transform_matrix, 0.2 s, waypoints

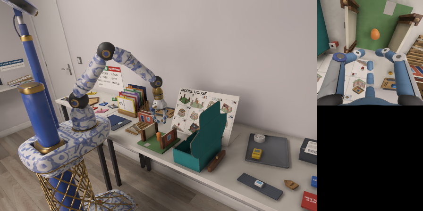R 401 -320 937, 2 -4 -100, 32 95 -3, 30, tips 0 -23 146, 20 12 146, -20 12 146. Base. Camera -496 -1165 1548, 67 64 -38, 66 -75 -10
matrix: -0.948 0.319 0.015 0.401 0.318 0.947 -0.035 -0.320 -0.026 -0.029 -0.999 0.937; gripper: 0.030; thumb: 0.000 -0.023 0.146; index: 0.020 0.012 0.146; middle: -0.020 0.012 0.146
base: 0.000 0.000 0.000

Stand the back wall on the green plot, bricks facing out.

matrix: -0.842 0.539 0.011 0.427 0.539 0.842 -0.024 -0.271 -0.022 -0.014 -1.000 0.939
